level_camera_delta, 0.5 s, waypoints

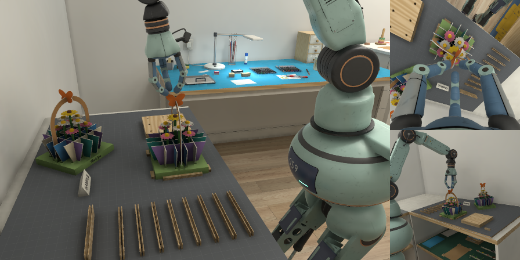R -67 246 813, 16 99 3, 25 -1 -97, 18, tips 0 -17 146, 15 9 147, -14 9 147. Base. Camera 486, 0 41 91, 100 0 0

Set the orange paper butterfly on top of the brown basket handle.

R509482503500500500527t500482501i516509500m484509500 B500500500
